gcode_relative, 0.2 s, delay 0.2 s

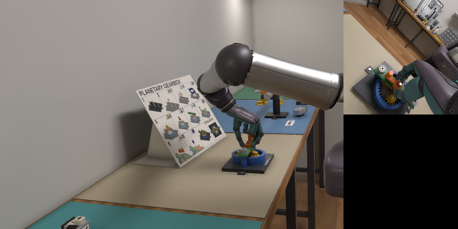R 459 -157 76, 0 -4 -100, -92 -39 2, 22, tips 15 25 125, 24 62 126, 6 62 126, -10 43 56, -22 42 50. Camera -91 1127 467, 54 -82 -20, -84 -53 -8

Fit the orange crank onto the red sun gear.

G91 G1 X0.0 Y0.0 Z0.0 A0.0 B0.0 C0.0 S37.8
M100 (thumb) -0.1 -1.8 0.0
M100 (index) 0.2 6.5 -0.9
M100 (middle) 0.0 6.5 -0.9
M100 (ring) 0.1 -4.3 4.2
M100 (little) 0.6 -2.0 5.0
